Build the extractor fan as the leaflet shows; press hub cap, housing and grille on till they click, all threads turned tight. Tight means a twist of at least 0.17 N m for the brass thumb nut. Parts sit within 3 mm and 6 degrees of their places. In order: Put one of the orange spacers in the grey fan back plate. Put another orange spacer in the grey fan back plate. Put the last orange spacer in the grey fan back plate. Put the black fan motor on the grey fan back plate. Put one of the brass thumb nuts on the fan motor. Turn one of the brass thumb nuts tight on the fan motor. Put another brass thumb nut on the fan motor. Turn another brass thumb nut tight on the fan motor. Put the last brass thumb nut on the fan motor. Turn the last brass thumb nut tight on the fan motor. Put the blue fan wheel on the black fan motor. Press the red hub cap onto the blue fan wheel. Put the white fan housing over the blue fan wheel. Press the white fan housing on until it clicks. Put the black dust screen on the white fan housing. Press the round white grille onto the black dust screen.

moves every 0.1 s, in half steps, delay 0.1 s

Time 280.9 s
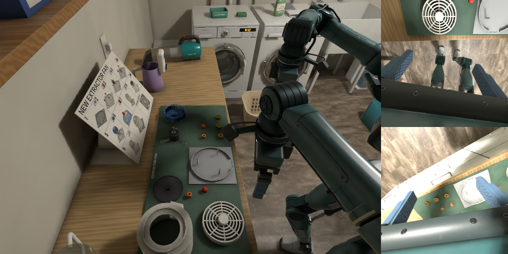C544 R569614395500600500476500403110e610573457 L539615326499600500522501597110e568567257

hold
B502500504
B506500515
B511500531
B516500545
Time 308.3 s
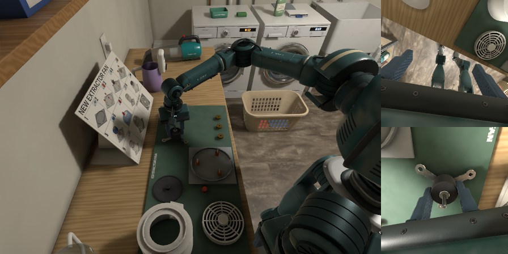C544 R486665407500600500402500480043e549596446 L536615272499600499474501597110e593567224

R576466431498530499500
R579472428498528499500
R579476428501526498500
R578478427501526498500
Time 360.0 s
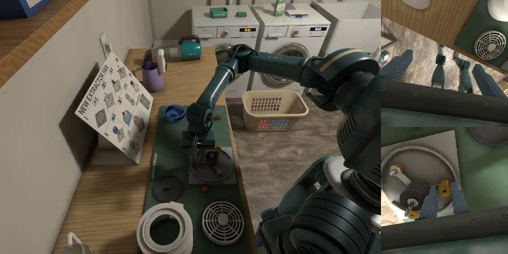C544 R505668377500600500402500520024e544600440 L536615272499600499474501597110e593567224

R500500500501618498500
R500500500500618500500
R500500500500618500500
R500500500498616499500e500500500
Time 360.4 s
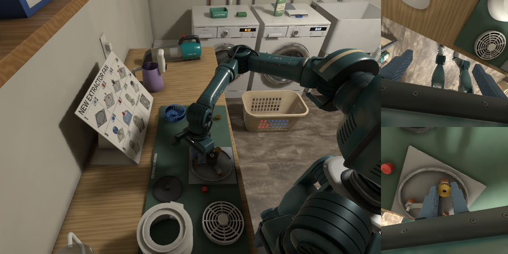C544 R505668377500600500454500589024e545601440 L536615272499600499474500597110e594567224

R500500500498616499500
R500500500498618499500
R500500500498618499500
R500500500498616499500
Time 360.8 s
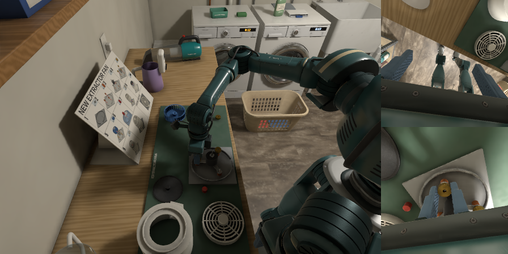C544 R505668377500600500541500591024e545602440 L536615272499600499474501597110e593567224

R500500500498616499500e500500500
R500500500499618497500
R500500500501618498500
R500500500500618500500
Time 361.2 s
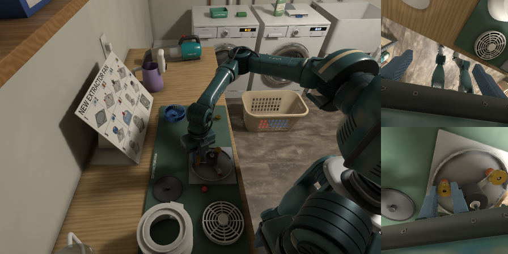C544 R505668377500600500597500526024e545603440 L536615272499600499474501597110e593567224

R500500500500590500500
R500500500500542500500
hold
R500500500500502500500
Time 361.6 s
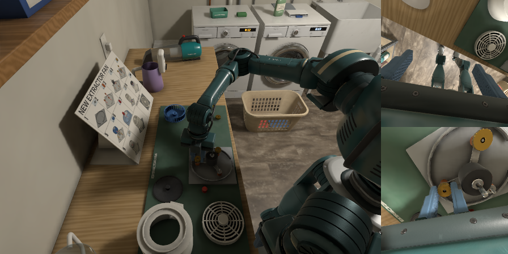C544 R505668377500600500597500474024e545604440 L536615272499600499474501597110e593567224

hold
hold
R500500500500500500510
R500500500500500500505
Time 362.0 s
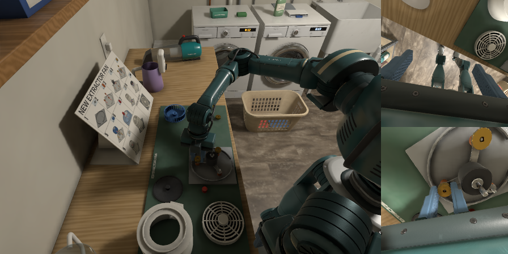C544 R505668377500600500596500474024e545604440 L536615272499600499474501597110e593567224

hold
hold
R500500500500472500500
R500500500500426500500
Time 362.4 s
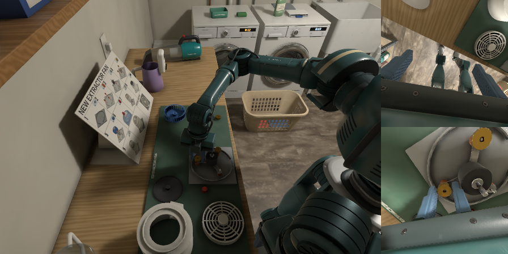C544 R505668377500600500597500476029e545604440 L536615272499600499474501597110e593567224

R500500500500394500500e498490499
R500500500500384500500
R500500500500382500500
R500500500500382500500
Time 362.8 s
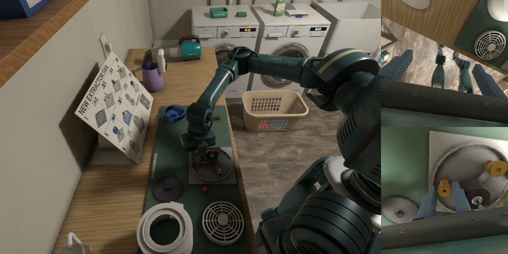C544 R505668377500600500585500552029e545602440 L536615272499600499474500597110e593567224

R500500500499384502500
R500500500501384503500e498492499
R500500500501382503500
R501500498500382500500
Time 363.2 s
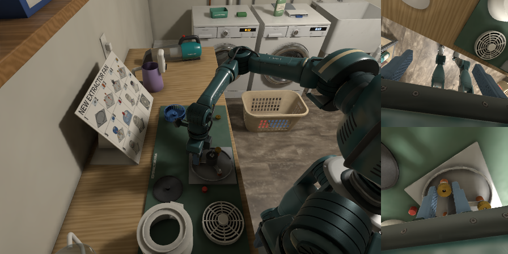C544 R505668377500600500513500599029e545601440 L536615272499600499474501597110e594567224

R500500500500384500500
R500500500500384500500
R500500500500382500500e498492499
R500500500500382500500
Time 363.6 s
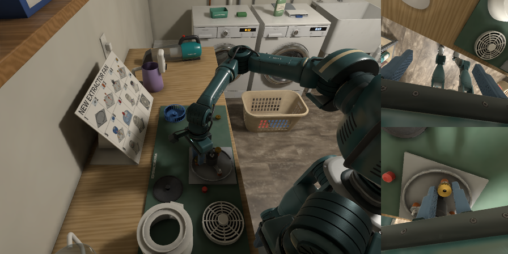C544 R505668377500600500431500572029e544600440 L536615272499600499474501597110e593567224

R500500500499384502500
R500500500499384502500
R500500500502382501500
R500500500502382501500e497494497
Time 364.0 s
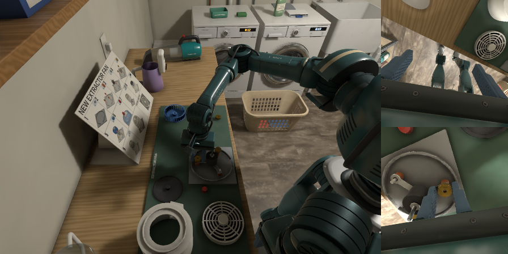C544 R505668377500600500400500492029e544600440 L536615272499600499474501597110e593567224

R500500500500384500500
R500500500500384500500
R500500500500382500500
R500500500500382500500e498492499
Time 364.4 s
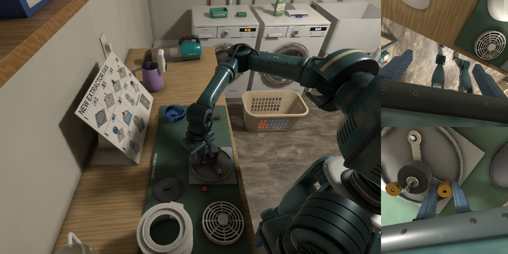C544 R505668377500600500444500417029e544599440 L536615272499600499474501597110e593567224

R500500500500384500500
R500500500500384500500
R500500500499382502500
R500500500499382502500
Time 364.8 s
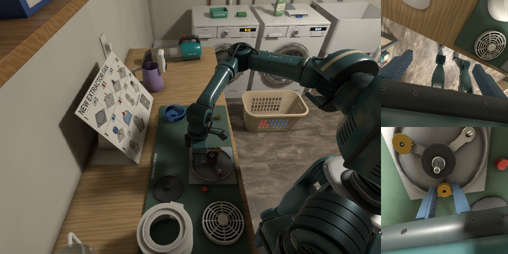C544 R505668377500600500529500404029e544599440 L536615272499600499474500597110e594567224

R500500500502410501490
R500500500502458501500e497492497
R500500500500490500500
hold
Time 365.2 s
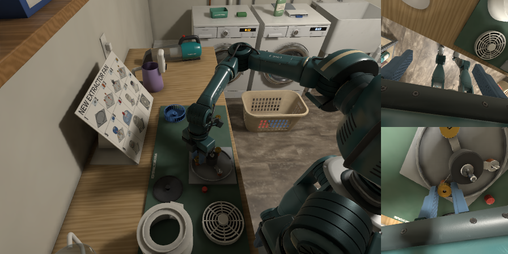C544 R505668377500600500573500432024e544598440 L536615272499600499474500597110e593567224

R500500500500526500500
R500500500500574500494
R500500500498606499500
R500500500498616499500
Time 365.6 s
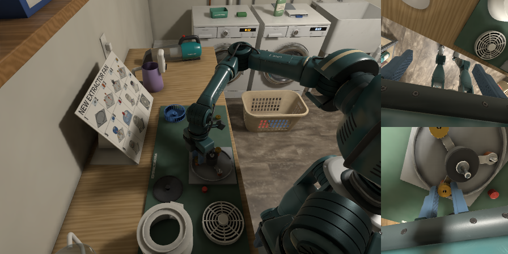C544 R505668377500600500544500410024e544598440 L536615272499600499474501597110e593567224

R500500500498618499500
R500500500498618499500e500498500
R500500500498616499500
R500500500498616499500
